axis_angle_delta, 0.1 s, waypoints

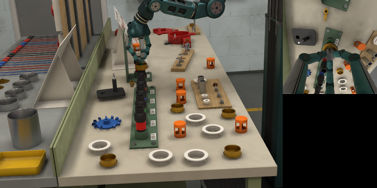R 526 97 167, 0 0 -100, -95 31 0, 21, tips 0 -18 152, 16 9 151, -16 9 152. Base. Camera 548 1869 668, -1 -94 -35, -100 3 -7

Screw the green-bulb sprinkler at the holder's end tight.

position: 0.0 0.0 0.1; rotation: -0.03 -0.01 -1.00 13.5; gripper: 0.6; thumb: 0.0 2.7 -1.6; index: -3.1 -1.8 -2.3; middle: 3.2 -2.0 -2.5
base: 0.0 0.0 0.0
